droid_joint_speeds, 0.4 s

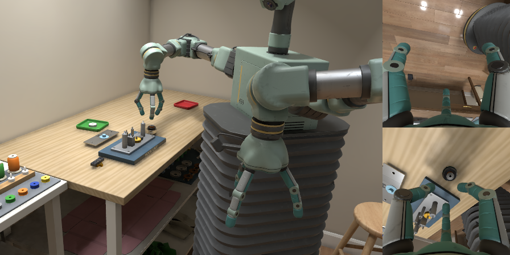R joints 106 80 -106 129 -122 106 48, 340 -381 99, 0 0 -100, -84 54 0, 52, tips 0 -34 147, 29 17 147, -30 17 147. L joints 15 112 -13 131 -100 93 -84, 279 427 176, 0 0 -100, 0 -100 0, 142, tips 0 82 147, 71 -41 147, -71 -41 147. Torso joints 305. Base. Camera 599 954 555, -29 -89 -35, -96 29 6

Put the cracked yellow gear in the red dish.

[-0.03, -0.67, 0.16, -0.14, 0.19, -0.04, 0.65, 0.64, 0.000, 0.000, 0.000, 0.000, 0.000, 0.000, 0.000, 0.000, 0.000, 0.01, 0.01, -0.01, 0.00, 0.01, 0.00, 0.00, 0.00, 0.000, 0.000, 0.000, 0.000, 0.000, 0.000, 0.000, 0.000, 0.000, -0.002, 0.000, 0.000, 0.000]
